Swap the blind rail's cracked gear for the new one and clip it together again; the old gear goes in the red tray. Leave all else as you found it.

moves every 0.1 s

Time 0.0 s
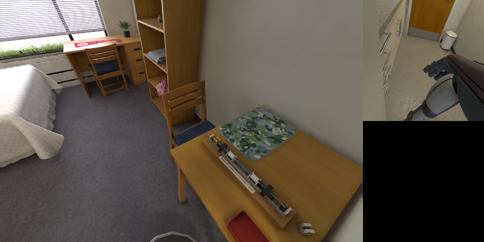C544 R590611205541591507518500402081t513490603i518589604m503590605r489590602l476588586e584519191 E576543

R499500501
E491502
E468506
E435513
E401520
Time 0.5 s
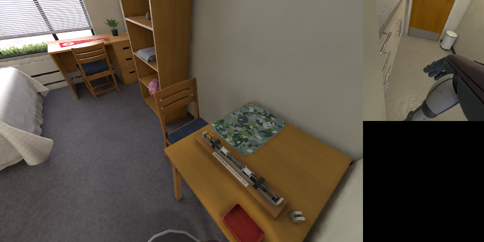C544 R592611210540591510524500403081t513490603i518589604m503590605r489590602l476588586e586519197 E573544

E373525
E357528
E355529
E368526
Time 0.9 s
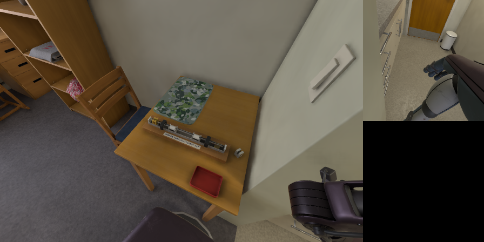C551 R587608265528591531573500432081t513490603i518589604m503590605r489590602l476588586e590517251 E539551

R499499500 E393521
E429514
hold
hold
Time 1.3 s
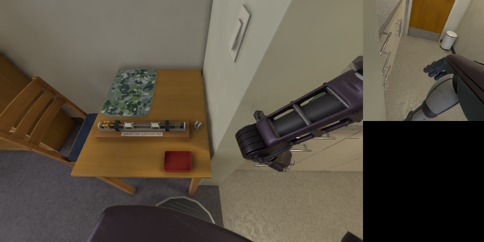C555 R568607295515591539593500463081t513490603i518589604m503590605r489590602l476588586e577515283 E518555

hold
hold
hold
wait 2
B499503501
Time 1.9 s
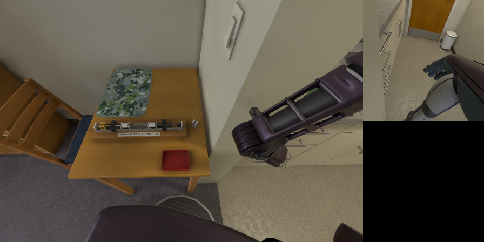C556 R567607296514591539594500465081t513490603i518589604m503590605r489590602l476588586e576515284 E517555

B496510503
B491521506
B486531509
B483540511
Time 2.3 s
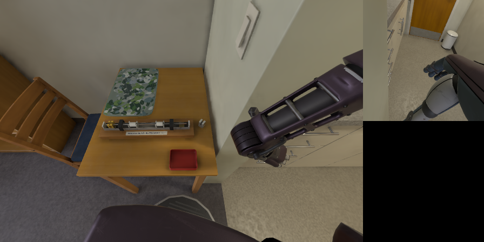C556 R566607296514591539594500465081t513490603i518589604m503590605r489590602l476588586e577515284 E517555

B479548514
B476554516
B474559517
B473563518
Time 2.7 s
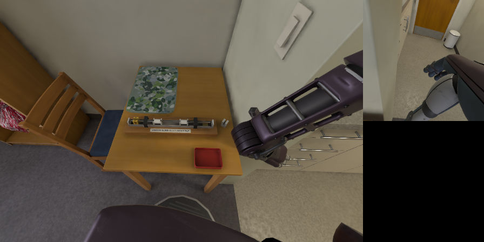C556 R567607296514591539594500465081t513490603i518589604m503590605r489590602l476588586e579515284 E517555

B471566519
B471566519
B472564519
B473561518
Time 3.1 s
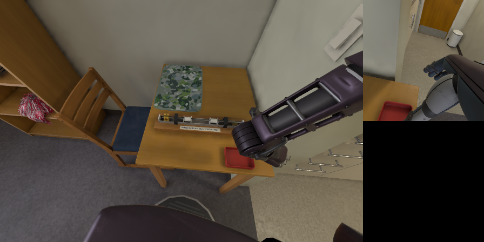C556 R568607296515591539594500465081t513490603i518589604m503590605r489590602l476588586e580515284 E517555

B475557517
B478551515
B481544513
B484536510
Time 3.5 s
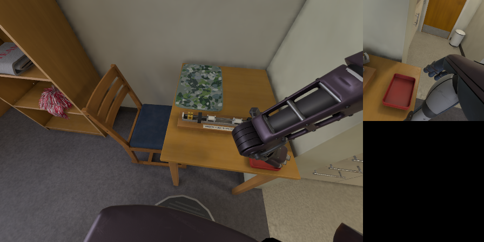C556 R568607296515591539594500465081t513490603i518589604m503590605r489590602l476588586e577515284 E517555

B488527507
B493517505
B497508503
hold
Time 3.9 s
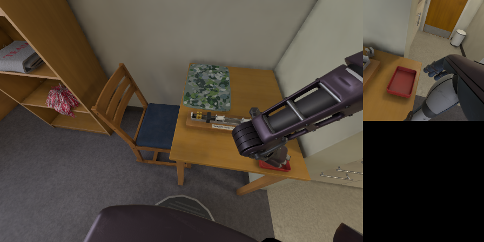C556 R568607296515591539594500465081t513490603i518589604m503590605r489590602l476588586e577515284 E517555

hold
hold
hold
hold
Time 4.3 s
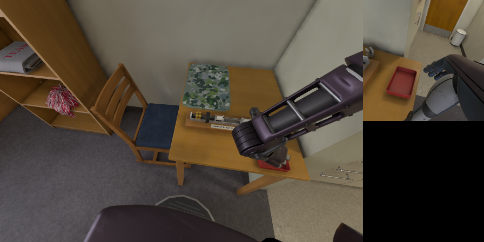C556 R567607296514591539594500465081t513490603i518589604m503590605r489590602l476588586e576515284 E517555

hold
Ri501500500r500493501l500499501
Rm501500500r500468497l501483506
Ri502500500m502500500r501447475l505456499
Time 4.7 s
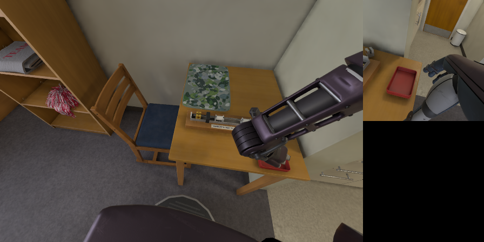C556 R567607296514591539594500465081t513490603i519589604m504590605r489569602l477578590e576515284 E517555

Rr502454458l506447476
Rr502477461l504464460
Rr501495479
Rr500500491
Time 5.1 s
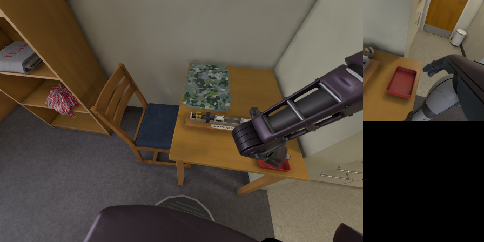C556 R567607296514591539594500465081t513489603i520589604m505590605r492533560l482532553e576515284 E517555

Rr500500495l501500496
Rr500501497l500501498
R498501498500502502500l500500499
R496504494499506505500
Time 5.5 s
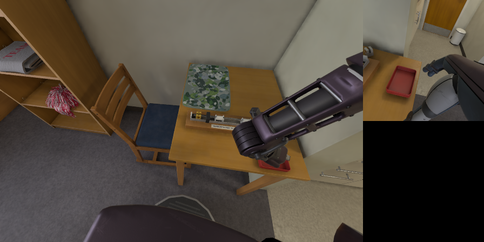C556 R567607296514591539593501464081t513489603i520589604m505590605r492534556l482533551e576515284 E517555

R493506490498510508500l500500499e507502497
R489508487497515512500e509502495
R484509484497520516500e513503493
R478510482496524520500e518506490
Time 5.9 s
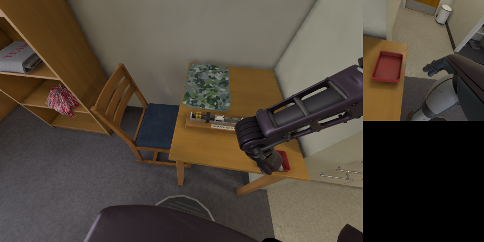C556 R562611290505594533580516443081t513489603i520589604m505590605r492534556l482533550e580517282 E517555

R472509481496529523500e521507488
R465506483496534526500e523508486
R458500487495538529500e525509483
R452493494495543533500e528511479
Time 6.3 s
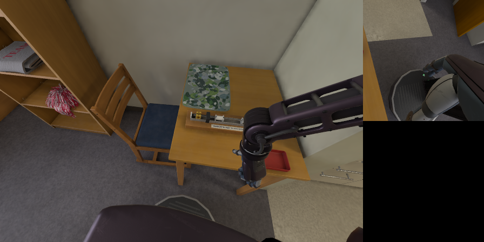C556 R549613284487595530542532415081t513489603i520589604m505590605r492534556l482533550e589519277 E517555

R448484503495548535500e529513476
R448474514494552537500e530515474
R452463528492556539500e530517471
R462452542491559540500e529518468
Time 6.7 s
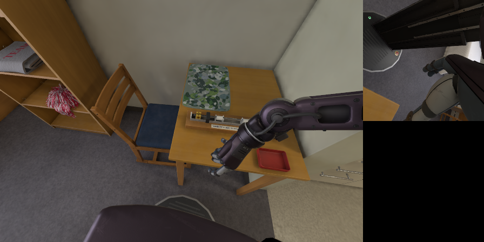C556 R528603289466585539461525411081t513489603i520589604m505590605r492534556l482533550e600525267 E517555

R477443554490562542500e529520464
R496438563489561542500e526522465
R512439570491557541500e520522472
R522446574494551537500e512522485
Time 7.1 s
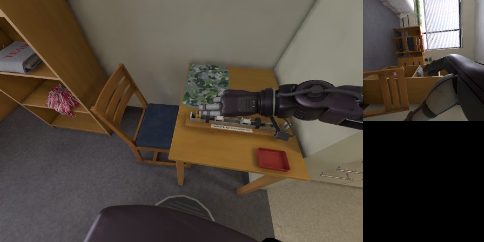C556 R526576318463570562407468481081t513489603i520589604m505590605r492534556l482533550e609532255 E517555

R530456574495545531500
R540466570494543527500
R550476562491542524500e504521501
R558487552487541523500e504522500
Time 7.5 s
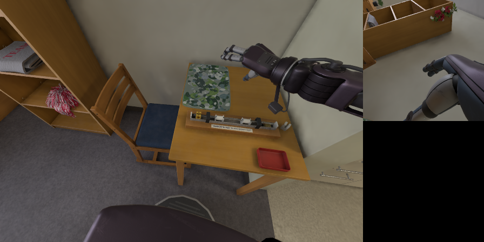C556 R544563345479567571431438538081t513489603i520589604m505590605r492534556l482533550e611539255 E517555

R561499540482538521500e503521500
R559508528479534520500e502520500
R553516517476530519500e502519499
R545521506475525519500e502518498
